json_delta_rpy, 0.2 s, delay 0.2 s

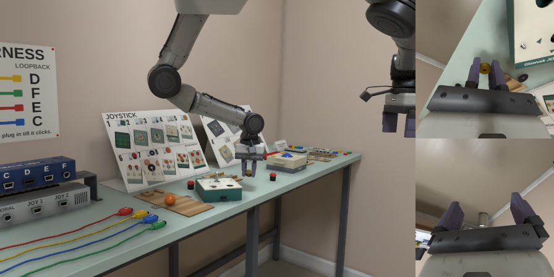R 537 87 247, 0 0 -100, 0 100 0, 94. L 157 320 68, -1 0 -100, -96 29 1, 20. Base. Camera -45 -825 362, 5 99 -15, 100 -5 1

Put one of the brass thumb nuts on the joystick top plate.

{"left": {"position": {"x": -19.5, "y": -8.9, "z": -0.8}, "rotation": {"roll": 0.0, "pitch": 0.2, "yaw": -0.3}, "grip": 0.13}}
